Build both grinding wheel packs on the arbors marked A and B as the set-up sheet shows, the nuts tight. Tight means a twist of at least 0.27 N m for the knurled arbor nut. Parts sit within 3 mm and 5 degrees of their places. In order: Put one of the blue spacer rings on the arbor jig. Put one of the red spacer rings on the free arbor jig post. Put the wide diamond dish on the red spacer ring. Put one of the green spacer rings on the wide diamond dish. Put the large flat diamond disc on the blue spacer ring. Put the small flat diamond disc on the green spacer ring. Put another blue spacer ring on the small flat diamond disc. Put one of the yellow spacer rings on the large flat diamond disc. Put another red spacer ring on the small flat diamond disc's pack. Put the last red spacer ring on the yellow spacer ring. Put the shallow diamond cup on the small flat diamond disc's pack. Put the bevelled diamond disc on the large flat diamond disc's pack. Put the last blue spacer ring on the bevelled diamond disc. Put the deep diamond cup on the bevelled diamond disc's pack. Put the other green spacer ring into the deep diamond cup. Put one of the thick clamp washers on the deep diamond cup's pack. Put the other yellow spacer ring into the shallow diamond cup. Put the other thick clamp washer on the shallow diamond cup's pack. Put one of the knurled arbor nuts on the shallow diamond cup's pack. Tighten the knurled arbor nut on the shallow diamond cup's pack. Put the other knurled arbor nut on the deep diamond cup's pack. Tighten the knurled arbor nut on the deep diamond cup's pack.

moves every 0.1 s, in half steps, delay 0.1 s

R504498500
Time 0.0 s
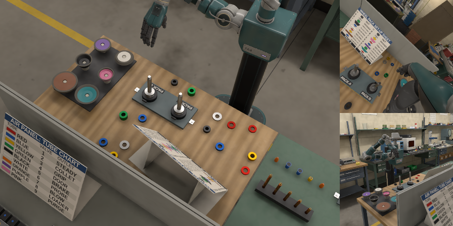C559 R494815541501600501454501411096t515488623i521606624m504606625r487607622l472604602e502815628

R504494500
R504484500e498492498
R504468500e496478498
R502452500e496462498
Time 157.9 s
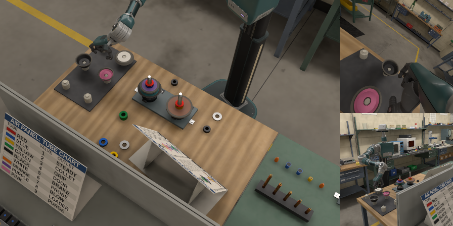C559 R428882561496599491411501545033t515513609i516580610m506544575r490540566l478539560e485822634

R526530427514490494500
R517522455510494496500
R511512480
hold
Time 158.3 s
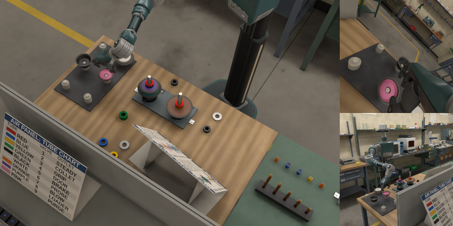C559 R432888548501600500408500540033t515513609i516580610m506544575r490540566l478539560e489824615

hold
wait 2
Rt500500501i500501502
Rt501496507i500506509m499501511r500500503l501500501
Rt502488513i502516514m498509531r499501525l501498514
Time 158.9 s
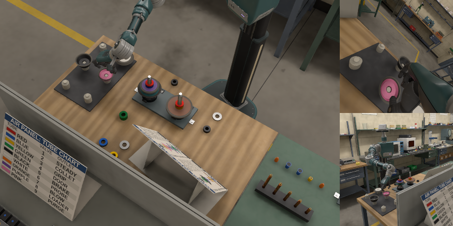C559 R432888548500600500408500540034t515513609i516580611m506544575r490540566l478539560e489825614

Rt501480513i503521511m498537547r498526551l499510538
Rt498480506i505516504m498559537r497556550l494540546
Rt500487501i504506501m500552518r499559529l491561529
Rt499494499i503503500m501528503r499542505l494553505
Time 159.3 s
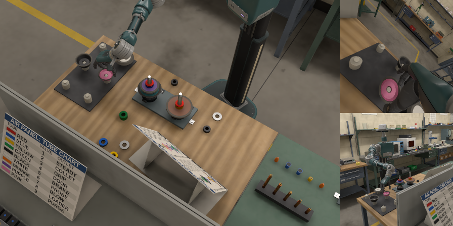C559 R432888548500600500408500540081t516494624i518603624m503577623r488563617l477549598e489825614

Rm500510499r500516498l499527494
Rr500508499l501511495
R502506500t499501500i500499500m500501499r500500499l501503499
R500520500500500502500t500506502i500497501m500498500r500499500
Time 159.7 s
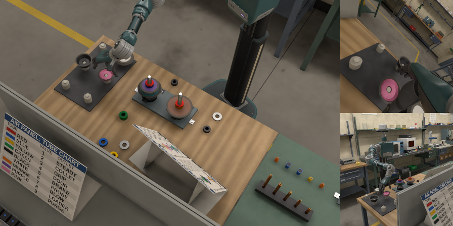C559 R432888548500600500408500540096t515488623i521605625m504606625r487604622l472602604e489825614

R502530500t500503501i500499500m500497500
R502528500
R502522500t500499500
R504516500
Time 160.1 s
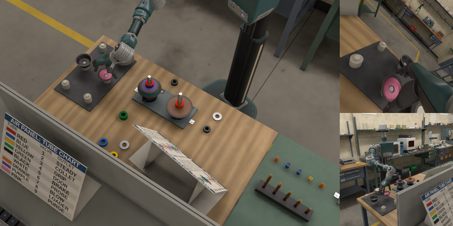C559 R432893548500600500408500540095t515492624i521599626m504604625r487603622l472602603e490827612

R504512500i500504499
hold
hold
hold
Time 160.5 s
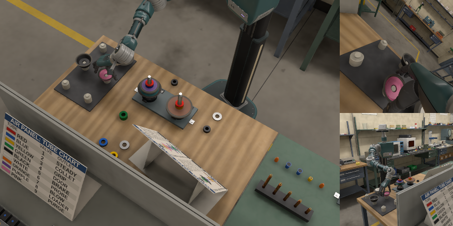C559 R432896548500600500408500540096t515491624i521601626m504603625r487603622l472602603e491828612

Rt500504500i500499500m500497500r500497500
Rt500506500i500497500m500495500r500495500l500498501
R504498500t500506500i500496500m500495500
Rt500505500i500496500m500495500r500495500
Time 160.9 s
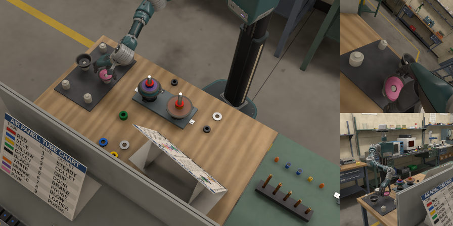C559 R432896548500600500408500540089t515496624i521600626m504600625r487600622l472601604e491828612

Rt500506500i500496500m500495500r500495500
Rt499506500i500496500m500495500r500495500
Rt500506500i500496500m500495500r500495500l500503498
Rt500501500i500496500m500495500r500495500
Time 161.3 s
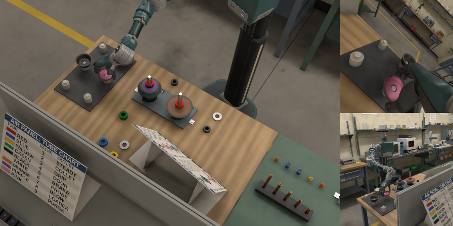C559 R432896548500600500408500540077t515502624i521594626m504594625r487594622l472601604e491828612

Ri500496500m500495500r500495500l500503498
Ri500499500m500495500r500495500
Rt500506500m500501500r500497500
Rt500512500i500498500m500501500
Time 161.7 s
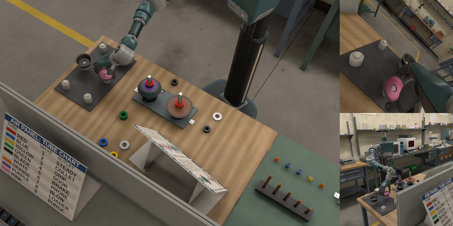C559 R432896548500600500408500540073t515502624i521591626m504589625r488588622l472604602e491828612

Rt500514500i500496500m500499500
Rt500510500m500497500
Rt500510500i500493500m500495500r500498500
hold
Ri500494501
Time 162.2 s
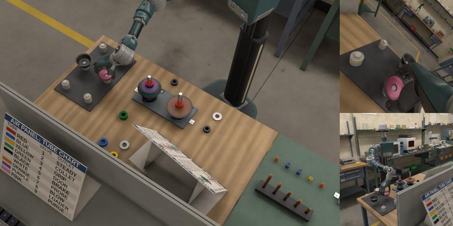C559 R432896548500600500408500540070t515506624i521591625m504591625r487587622l472604602e491828612

Rt500511500
hold
hold
R502496502
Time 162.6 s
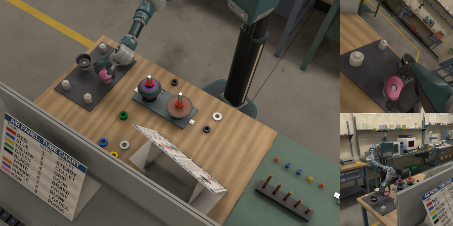C559 R432896548500600500408500540070t515506624i521591626m504590625r487586622l472604602e491828612

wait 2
Rt501516500i499492501m500495500
Rt501518499i499490500
Rt501519499m500494499
hold
R502494500
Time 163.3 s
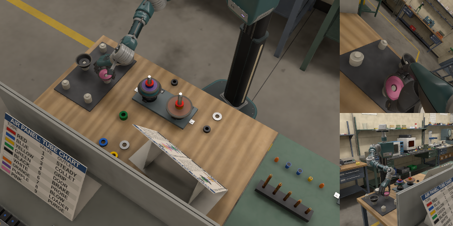C559 R432896548500600500408500540069t515506624i521590625m504589625r487586622l472604602e491828612

R502490500
R502486500
R504480500
R512466498500496500500
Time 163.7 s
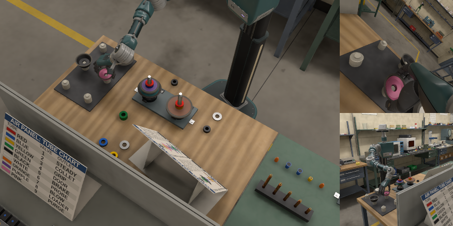C559 R432894548500600500408500540069t515506624i521590625m504589625r487586622l472604602e491828612

R524452493500490500500m501495500r500498500
R549442482500480500500e485474526
R571434470500470500500
R585430465500464500500
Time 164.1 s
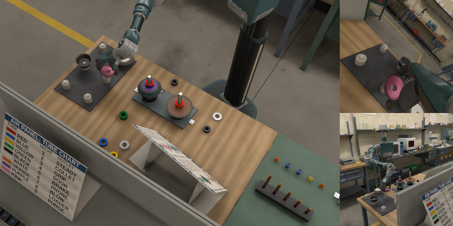C559 R438885546500600500405500531069t516507624i521591625m504590625r487585622l472604602e488825616

R589430463500462500500
R589432463500462500500
R589430465500462500500e492468504
R589430465502464498500t499517499m500494499
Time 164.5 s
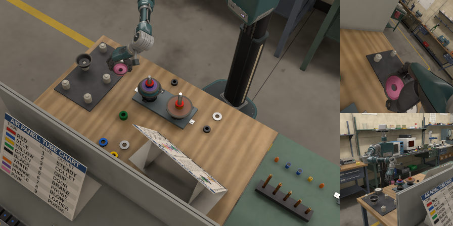C559 R455872539499600499400499506069t516507624i521591625m504590625r487585622l472604602e486820621

R589430465502462498500
R589430463500462498500
R589432465500462500500
R589436465500462500500
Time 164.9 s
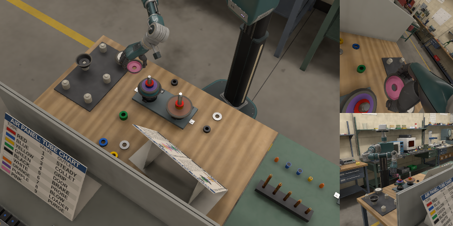C559 R472858532500600500402500480069t515507624i521591625m504590625r487585622l472604602e485814620

R587448465500464500500e503474476
R573492470500470500500
R553536478500478500500
R528558489500488498500
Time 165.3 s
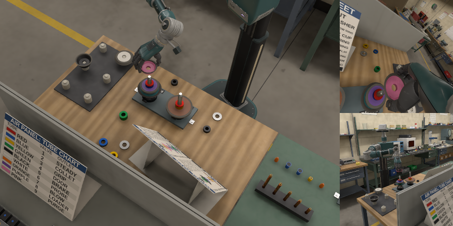C559 R487852525499600500409499458069t515507624i521591625m504590625r487585622l472604602e486810616

R510546496
R504526500500500500500
Rt501517500
hold
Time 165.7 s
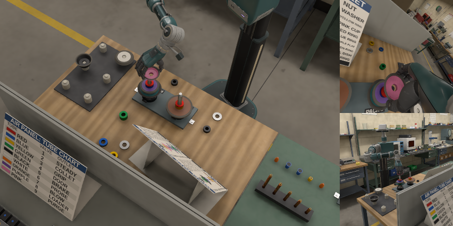C559 R489860525500600500411500455069t515507624i521591625m504590625r487585622l472604602e486815616

hold
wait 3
R504500500
hold
hold
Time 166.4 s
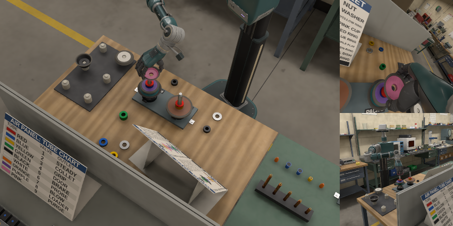C559 R489860525500600500411500455069t515506625i521591625m504590625r487585622l472604602e486815616

hold
R494508504
R486518508498500498500
R488524508
R496522504
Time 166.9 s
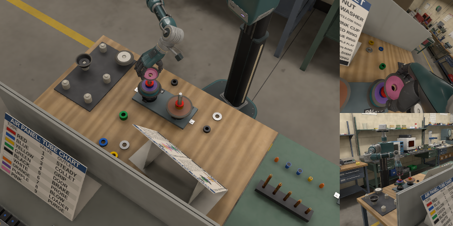C559 R488862525500600499411500455069t515506625i521591625m504590625r487585622l472604602e486816617

R504522498
R504522498
R504522498
R502524500e500504504
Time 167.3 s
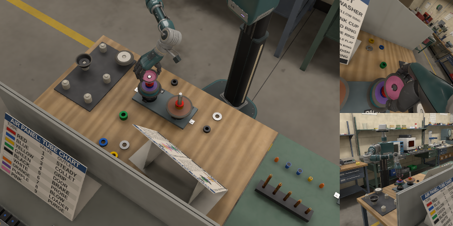C559 R487867526501600499411500455069t515506625i521591625m504590625r487585622l472604602e486819618

R502532500
R502534500
R502530498t502518499m501494500
R502520500
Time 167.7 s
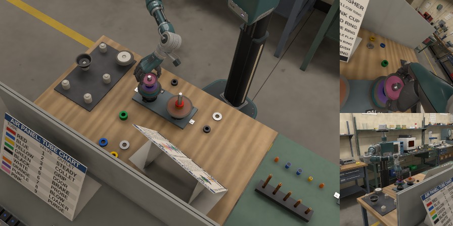C559 R487873526501600499411500455069t515506625i521591625m504590625r487585622l472604602e487821618

R502508500
hold
hold
R502498498
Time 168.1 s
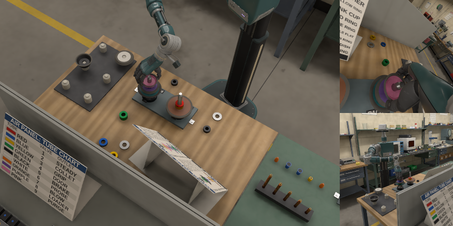C559 R487876526501600499411500455069t515506624i521591625m504590625r487585622l472604602e487822618

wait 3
R502500500t500511500i500494501m500497500r501500500
Rt500502500i500499500m500499500r501500500
Rt500499500i500501500m500501500r500501500
Rt500499500i500502500m500502500r499502500
Rt500499500i500502500m500503500r499503500
Rt500498500i500503500m500503500r500503500
Rt500492500i500506500m500507500r500510500
Rt500487500i500509500m500510500r500512500
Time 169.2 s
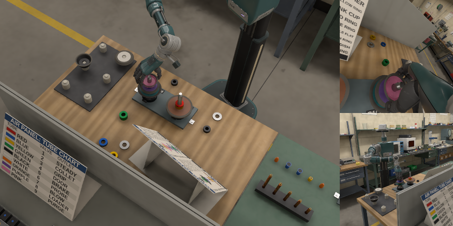C559 R487876526501600499411500455075t515503624i521593625m504593625r487587622l472604602e487822618

Rt500490500r500511500
Rt500496500r500508500l500501500
hold
hold
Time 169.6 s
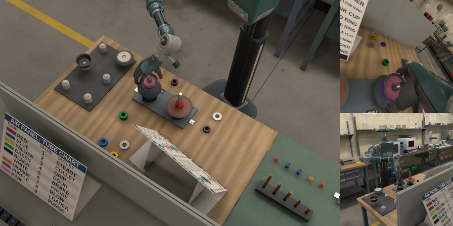C559 R487876526501600499411500455096t515491624i521603625m504602625r487601622l472604602e487822618

R504490500
R502468502
R494448514500500502500
R475440541
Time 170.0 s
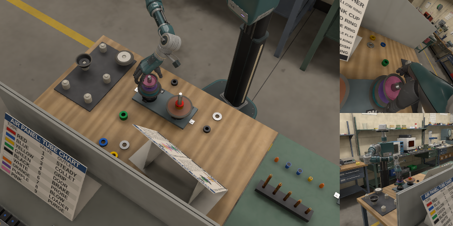C559 R487874526501600499411500455096t515491624i521602625m504602625r487603622l472605602e487821618

R458450571500500504500e482468579
R441468592500500504500l500499501
R437486600500500506500l500498501
R435494602l500498501
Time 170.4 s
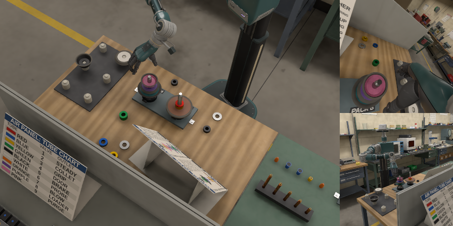C559 R479864538498600498411498455096t515491624i521602625m504602625r487603622l472605602e484816632

R437496600498500506500l500498501e508484614
R437494600
R437494600500500506500
R439494596
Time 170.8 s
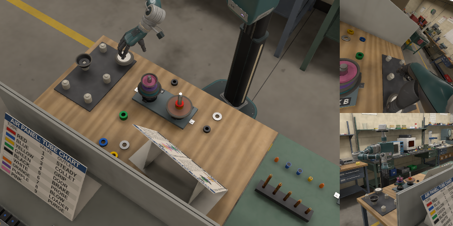C559 R465863558495600497411494455096t515492624i521602625m504602625r487603622l472602603e485813654

R445498584500500504500
R460500563500500504500
R477504537
R494502516
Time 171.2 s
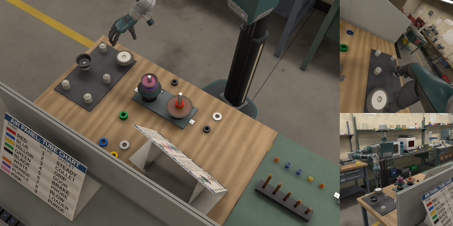C559 R454862575492600497411492455096t515492624i521602625m504602625r487603622l472602604e491811671

R500500504
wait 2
Rt500499500i500501500
Rt500494498i500507497m500504499r500501499
Rt498485493i500517491m500513494r500508496l500504498
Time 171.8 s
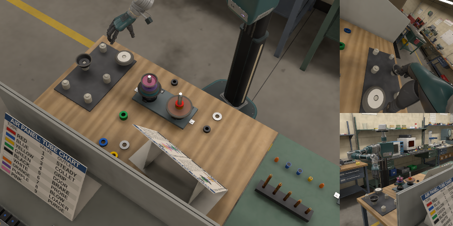C559 R453863577492600497411492455096t515491624i521603625m504602625r487603622l472602604e491811672

Rt498479488i500523485m500521488r501515492l499511493
Rt499479486i500521485m500522486r501519489l498518485
Rt501486488i500513489m500514490r500519488l498518483
Ri500506494m500508494
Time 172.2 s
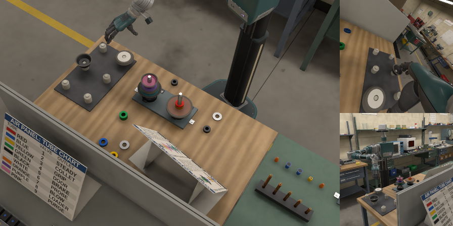C559 R453863577492600497411492455096t514471613i521623613m504622614r488617614l471612597e491811672

Ri500503497r500507494
Rr500503497
Rt500504504i500493505m500495504r500494505l501495506
Rt500510508i500487510m500489509r500488510l502489510
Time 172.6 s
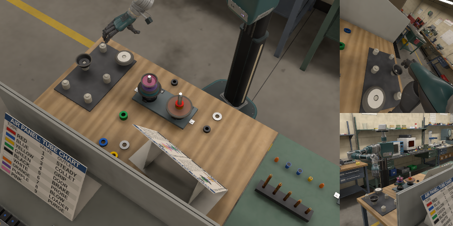C559 R453863577492600497411492455096t515464606i521630607m504630609r487630605l470622587e491811672

Rt500511509i500488510m500488510r500488510l501490509
Rt500510508i500489508m500488509r500492506
Rt500507505i500495504m500494504r500494504
Ri500496502m500496502
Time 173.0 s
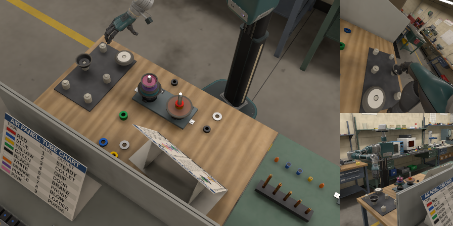C559 R453863577492600497411492455096t515475616i521617618m504618619r488618615l473609599e491811672

hold
Rt500497498i500496502m500497501
Ri501500500m500499500
Rt500501500i501500500
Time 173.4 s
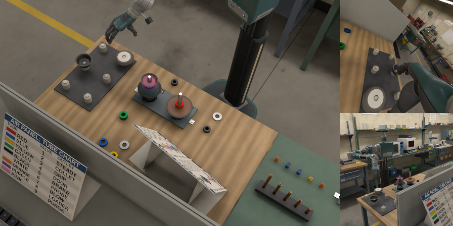C559 R453863577492600497411492455096t515479618i521612620m504613621r488614618l472608600e491811672

Rt500508503i500498500m500499500
Rt500503502i500501500m500501500
Rt500502501i499499501m500500501
Rt500497499i500502499m500501500l500502499
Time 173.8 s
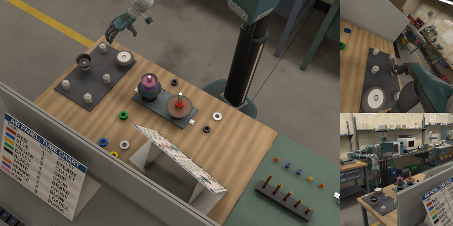C559 R453863577492600497411492455096t515482619i521611621m504612621r488614618l472608600e491811672

Rt500499500
R504500500l499503498
R504514500498500500500
R504534500
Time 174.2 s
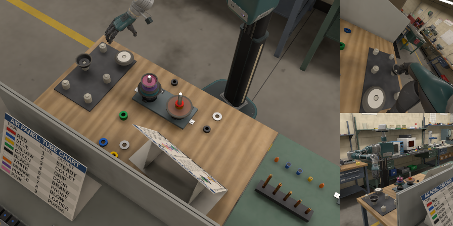C559 R453863577492600497411491455096t515480619i521613620m504613621r488614618l472610598e491811672

R504568500498500500500
R502594498e502528496
R502610498e500530490
R502608500
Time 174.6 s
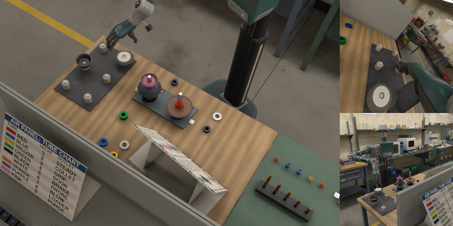C559 R453878577492600496411491455096t515480619i521613620m504613621r488614618l471611598e492815672

R504588500
R504564500
R502532500
hold
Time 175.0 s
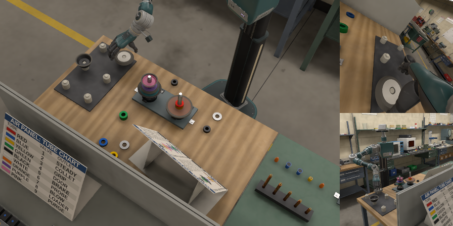C559 R453894577493600496411492455096t515480619i521613620m504613621r488614618l471611598e492821669

hold
R504498500
hold
R504506500
R508522500
R510536500
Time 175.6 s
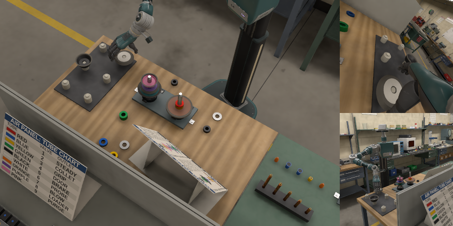C559 R453895578492600496411491455096t515480619i521613620m504613621r488614618l471611598e492822669

R506534500
R504524498
R502510498
hold
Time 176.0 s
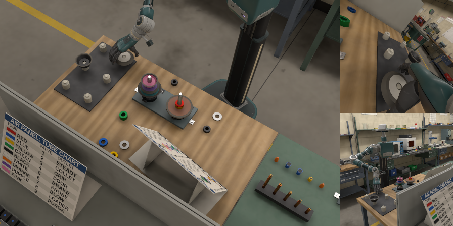C559 R454902578492600496411491455096t515480619i521613620m504613621r488614618l471611598e492825668

hold
hold
Rt500506503i500497502m500496502r500495503l501491506
Rt500507504m500495503r500494503
Ri500496503m500495503r500494503
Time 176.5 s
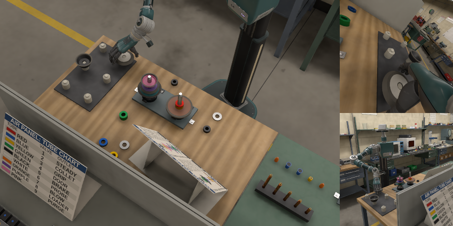C559 R454902578492600496411491455096t515481620i521612620m504613622r488613618l472609599e492826668

Rt500507502i500495502m500495502r500494501l500497502
Rt500506502i500494503m500495501r500495501l500497502
Rt500503501i500494502m500495501r500495500l500496502
Rt500497499i500497501m500495500r500494500
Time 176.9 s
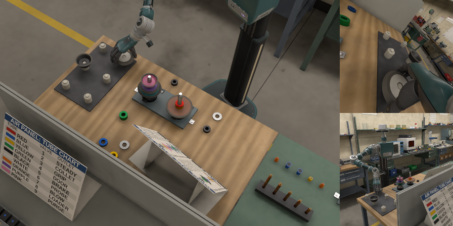C559 R454902578492600496411491455096t515490624i521607624m504606625r488605621l472601604e492826668

Rt500496499i500497501m500494500r500495500l500498501
Ri500503499m500495500r500494500
Rm500494500r500494500l500499501
Rt500505501i500495501m500499500r500497500l500498501
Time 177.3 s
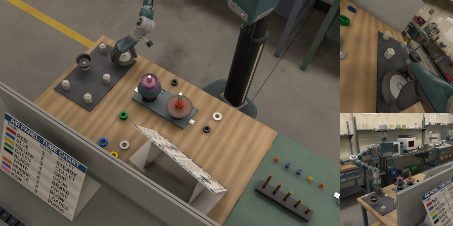C559 R454902578492600496411491455096t515486622i521605624m504599625r488597621l472598606e492826668

Rt500510503i500491503m500499501r500498500
Rt500511503i500490503m500499501r500498501
Rm500497500r500497501
Rt500511503i499490501m500493500l500497501
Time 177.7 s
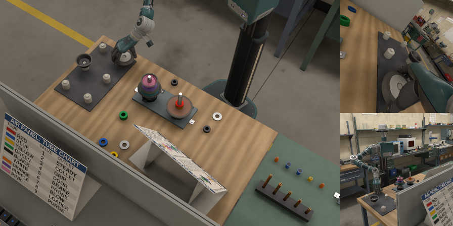C559 R454902578492600496411491455096t515489624i522602626m504599626r487597622l472596607e492826668

Rr500498500
Ri499492501m500495500
Rt500514503
Rt500520504i500490501m500494500r501497500
R504498500500500502500i499489501r501496500
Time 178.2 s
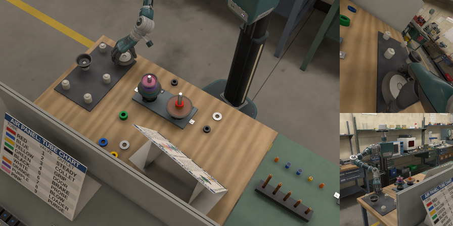C559 R454902578493600496411491455094t515490624i521600625m504597625r487596622l472593608e492826668

Ri499488502m500493500
Rr500495501
hold
R504494500
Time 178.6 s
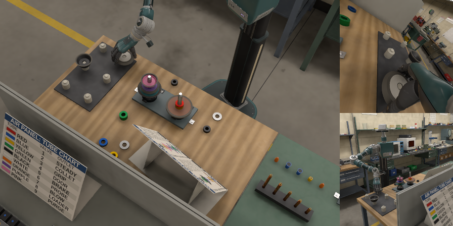C559 R454902578492600496411491455092t515491624i521600625m504597625r487596622l472593608e493826668

R504488500
R504480500t498518503r501497500
R504464498
R506446498
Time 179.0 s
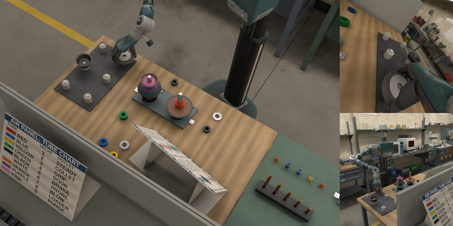C559 R454900578492600496411491455092t515491624i521600625m504597625r487596622l472593608e493825668

R516422491500496500500e496466512
R537408483500492500500e494460508
R563416470500486500500
R585438461502482500500
